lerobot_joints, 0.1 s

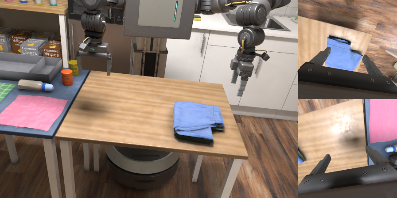R joints 118 43 -119 120 -72 13 -8, 462 -301 212, 0 0 -100, -15 -99 0, 109. L joints 113 30 -119 91 -73 19 50, 574 278 220, 1 0 -100, 99 -15 1, 100. Torso joints 750. Base. Camera 1491 -213 723, -84 12 -53, 9 99 9
{"right_j1.pos": 117.7, "right_j2.pos": 42.5, "right_j3.pos": -119.3, "right_j4.pos": 119.5, "right_j5.pos": -71.5, "right_j6.pos": 12.9, "right_j7.pos": -7.7, "right_grip.pos": 99, "left_j1.pos": 113.1, "left_j2.pos": 30.1, "left_j3.pos": -118.9, "left_j4.pos": 90.9, "left_j5.pos": -72.7, "left_j6.pos": 19.1, "left_j7.pos": 50.0, "left_grip.pos": 91, "t1.pos": 750.2, "forward.pos": 0.0, "left.pos": 0.0, "turn_left.pos": 0.0}

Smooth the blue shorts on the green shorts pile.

{"right_j1.pos": 117.9, "right_j2.pos": 42.5, "right_j3.pos": -119.2, "right_j4.pos": 119.5, "right_j5.pos": -71.7, "right_j6.pos": 13.2, "right_j7.pos": -7.8, "right_grip.pos": 99, "left_j1.pos": 116.4, "left_j2.pos": 33.8, "left_j3.pos": -119.9, "left_j4.pos": 96.7, "left_j5.pos": -73.3, "left_j6.pos": 19.8, "left_j7.pos": 51.3, "left_grip.pos": 97, "t1.pos": 748.4, "forward.pos": 0.0, "left.pos": 0.0, "turn_left.pos": 0.0}
